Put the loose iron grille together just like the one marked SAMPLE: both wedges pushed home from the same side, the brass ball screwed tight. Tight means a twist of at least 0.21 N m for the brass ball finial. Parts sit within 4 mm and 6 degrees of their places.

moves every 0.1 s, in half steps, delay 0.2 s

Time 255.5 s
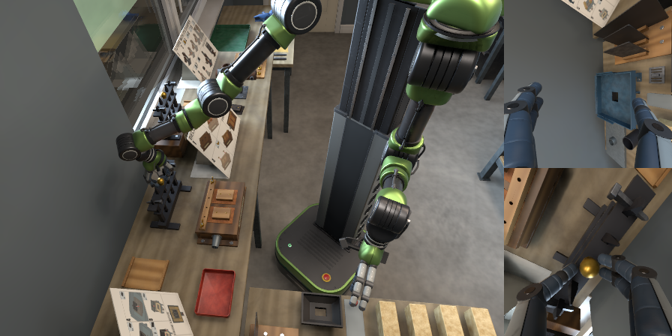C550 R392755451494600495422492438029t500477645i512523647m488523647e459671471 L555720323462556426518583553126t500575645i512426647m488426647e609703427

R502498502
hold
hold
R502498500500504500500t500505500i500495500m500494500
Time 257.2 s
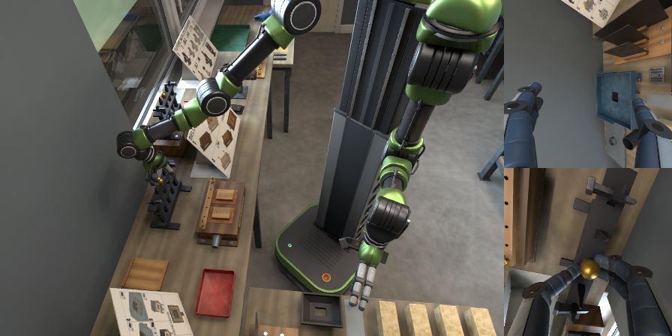C550 R392755451493600499402492481018t500483645i512518646m488518647e458670473 L555720323462556426518583553126t500575645i512426647m488426647e609703427

R502494498498602500500
R502494498498590500500
R502494498498584500500
R502494498498580500500
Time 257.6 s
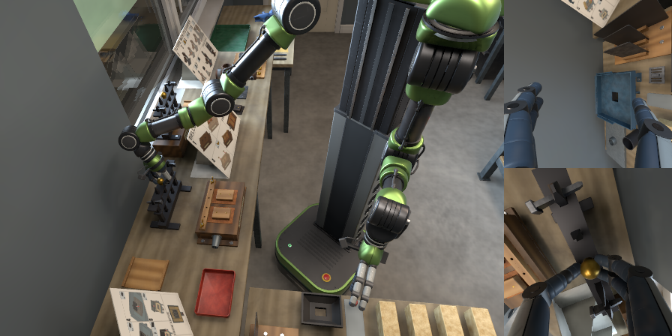C550 R392755451494600504412493546017t500483644i512518646m488518647e462676478 L555720323462556426518583553126t500575645i512426647m488426647e609703428

R502494500500580502500
R502494500500576502500t500528485i500476489m500474488
R502494500500554502500t500529484i500475489
Rt500530483i500474488m500472487
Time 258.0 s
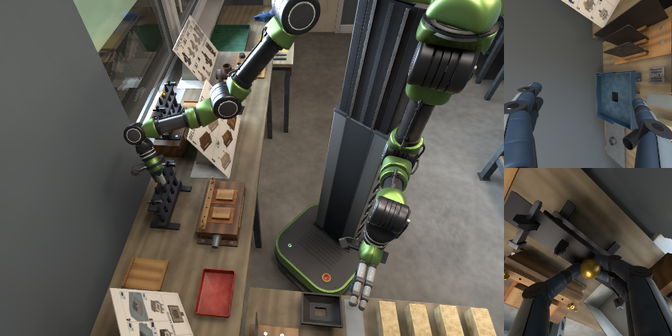C550 R392755450497600506445493583017t500483644i512518646m488518647e467682481 L555720323462556426518583553126t500575645i512426647m488426647e609703427

hold
hold
hold
R504494502500498500500t500516493i500486495m500485495
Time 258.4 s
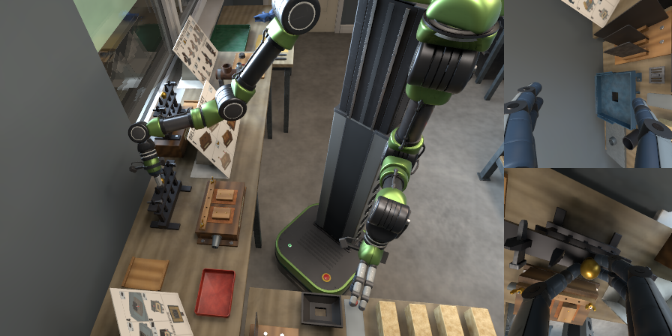C550 R392755450498600507466493594017t500483644i512518646m488518647e471685482 L555720323462556426518583553126t500575645i512426647m488426647e609703427

R504494502500496500500t500499500i500499500m500499500
R504494502500494500500t500499500i500501500m500501500
R504496500500484500500t500498500i500503500m500503500
R504496502500446500500t500498500i500504500m500504500
R504498502500404500500
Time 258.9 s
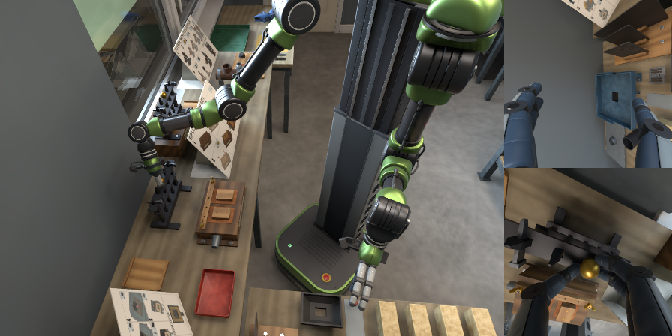C550 R392755450498600507464493593021t500481645i512519647m488519647e471684482 L555720323462556426518583553126t500575645i512426647m488426647e609703427

R504498504500374500500t500498500
R506498503500364500500
R506496503500362498500t500498500
R506496501502360498500
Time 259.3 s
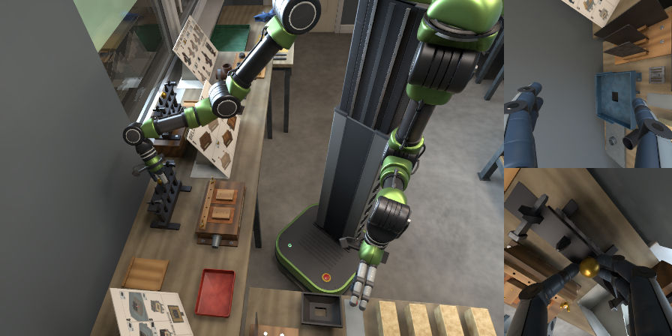C550 R392755451494600505425492566027t500479645i512522647m488522647e464679480 L555720323462556426518583553126t500575645i512426647m488426647e609703427

R504496504502360498500
R504496504502360498500i500501500
R504496504502360500500t500499501
R502496504502368500500
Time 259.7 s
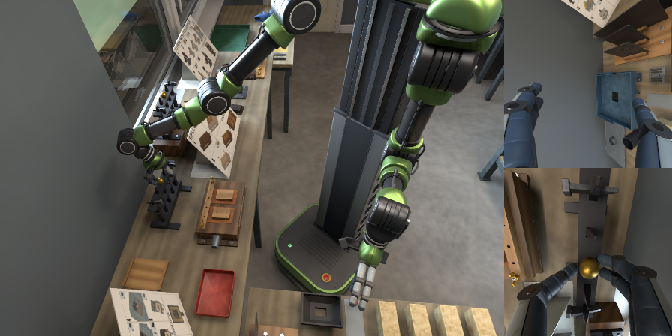C550 R392755451492600499401492487029t500477645i512522647m488523647e458670474 L555720323462556426518583553126t500575645i512426647m488426647e609703427

R504498504502408500500t500499500
hold
R502498502
R502498502
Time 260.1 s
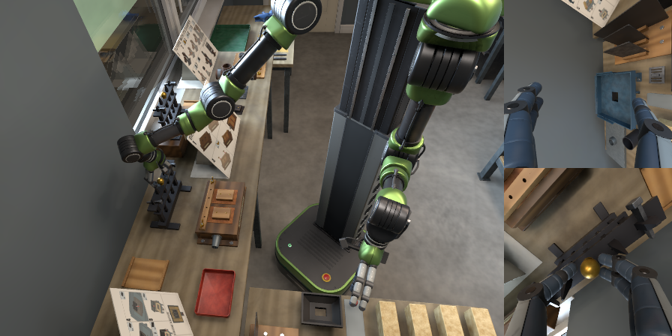C550 R392755452496600494438493422030t500476646i512523647m488523647e462673470 L555720322462556426518583553126t500575645i512426647m488426647e609703427

hold
hold
Rt500504500i500495500m500494499
R504498500500504500500
R504498500500506500500t500504501i500495500m500494500
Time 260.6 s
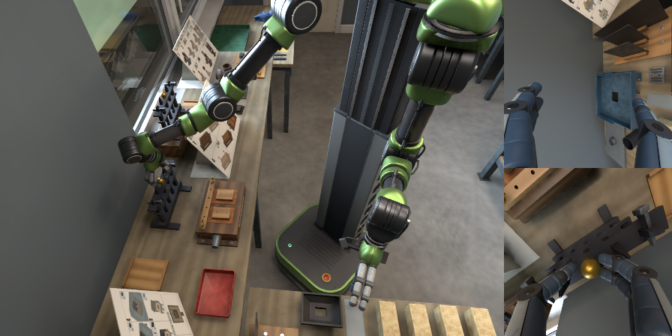C550 R392755452496600494443493418030t500476645i512523647m488523647e462674470 L555720323462556426518583553126t500575645i512426647m488426647e609703427

R502498502500510500500t500504501i500494500m500500499
R502498502500508500500t500505500i500499500
R504498502500512500500t500502499i500498499m500497499
R504498502500532500500t500513494i500489495m500486496
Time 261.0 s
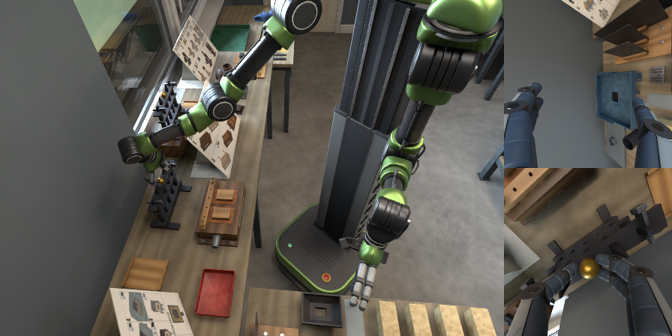C550 R392755451496600495441493420023t500480646i512519647m488520647e462674470 L555720322462556426518583553126t500575645i512426647m488426647e609703427

R504496502500556500500t500524488i500478491m500476492
R504496500500572500500t500532481i500472487m500470487
R504496500500574500500t500531482m500472487
R504494500500552500500t500530483i500474488
